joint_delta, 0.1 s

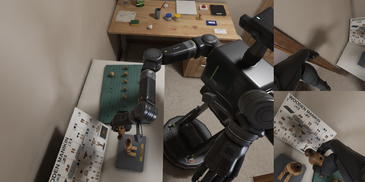R joints 91 7 -86 68 49 -95 89, 608 -32 267, 5 -3 -100, 85 -52 6, 32, tips 15 21 124, 24 68 125, 7 68 125, -10 43 56, -22 42 51. L joints 124 47 -79 99 81 -115 74, 434 265 527, 0 0 -100, -87 -50 0, 96, tips 15 12 123, 21 -106 124, 4 -106 125, -13 -107 122, -28 -104 102. Torso joints 386. Base. Camera 649 271 1050, -22 -51 -83, -91 41 -1

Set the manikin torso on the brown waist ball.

R523437499449517485505486t502518496i499491497m499491496r500500500l500500500 L503498499497501499499500 T498 B500500500
